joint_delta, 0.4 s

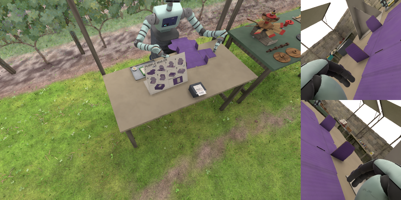R joints 48 53 -21 101 85 -56 4, 627 -179 821, 28 26 -92, 66 65 38, 47, tips 12 9 104, 18 69 105, 3 69 105. L joints 45 38 26 77 104 -103 -20, 629 381 821, 26 -27 -93, -65 66 -38, 47, tips 12 -9 104, 17 -69 106, 3 -69 105. Torso joints 126. Base. Camera 1732 -687 1964, -51 13 -85, 29 96 -3

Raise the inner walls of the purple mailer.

R494500500499500503495499t500500500i500500500m500500500 L496499501498498501495499t500500500i500500500m500501500 B500500500
